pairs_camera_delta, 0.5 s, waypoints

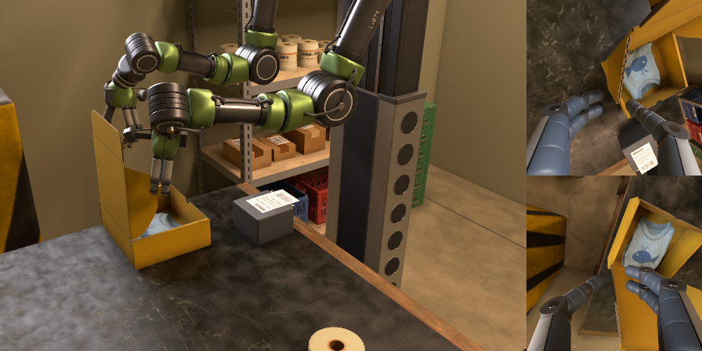R -366 -89 1422, -7 97 22, 85 17 -49, 30, tips 0 -24 146, 12 23 147, -12 23 147. L -222 15 1209, -19 81 56, -5 -57 82, 31, tips 0 25 146, 12 -24 147, -12 -24 146. Base. Camera 1612, 0 -90 -44

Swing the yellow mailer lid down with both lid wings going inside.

R: position x=-22 y=+15 z=-32 rotation rx=+0.3 ry=+0.1 rz=-0.2 grip=-2 thumb thumb_x=+0 thumb_y=+1 thumb_z=+0 index index_x=+0 index_y=-1 index_z=+0 middle middle_x=+0 middle_y=+0 middle_z=+0 | L: position x=-37 y=+1 z=-3 rotation rx=-0.1 ry=+0.1 rz=-0.1 grip=-3 thumb thumb_x=+0 thumb_y=-1 thumb_z=+0 index index_x=+0 index_y=+1 index_z=+0 middle middle_x=+0 middle_y=+2 middle_z=+0 | base forward=+0 left=+0 turn_left=+0.0
